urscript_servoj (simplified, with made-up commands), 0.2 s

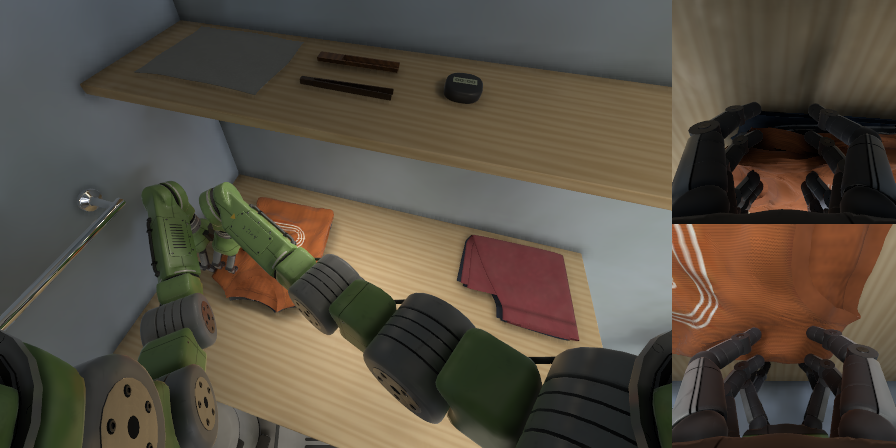R joints -47 53 -3 41 157 96 33, 500 291 87, 6 21 -98, -97 26 0, 50, tips 18 -33 147, 18 33 147, -18 33 147, -18 -33 147. L joints 23 10 37 51 140 130 -84, 518 354 49, -4 -15 -99, 97 -26 0, 52, tips 19 34 146, 18 -34 147, -18 -33 147, -18 34 147. Torso joints 738. Base. Head 0 54. Camera 107 3 795, 58 0 -81, 0 -100 0
right: servoj([-0.8229, 0.9328, -0.0537, 0.7118, 2.7350, 1.6738, 0.5695])
right: rq_move(155)
right: set_thumb([0.018, -0.033, 0.147])
right: set_index([0.018, 0.033, 0.147])
right: set_middle([-0.018, 0.033, 0.147])
right: set_ring([-0.018, -0.033, 0.147])
left: servoj([0.4097, 0.1740, 0.6531, 0.8877, 2.4495, 2.2720, -1.4724])
left: rq_move(150)
left: set_thumb([0.019, 0.034, 0.146])
left: set_index([0.018, -0.034, 0.147])
left: set_middle([-0.018, -0.033, 0.147])
left: set_ring([-0.018, 0.034, 0.147])
set_torso([0.738])
set_base([0.000, 0.000, 0.0000])
set_head([-0.0009, 0.9498])

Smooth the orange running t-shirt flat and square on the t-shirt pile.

right: servoj([-0.8255, 0.9612, -0.0764, 0.6684, 2.7487, 1.6312, 0.5861])
right: rq_move(154)
right: set_index([0.018, 0.034, 0.147])
left: set_middle([-0.018, -0.034, 0.147])
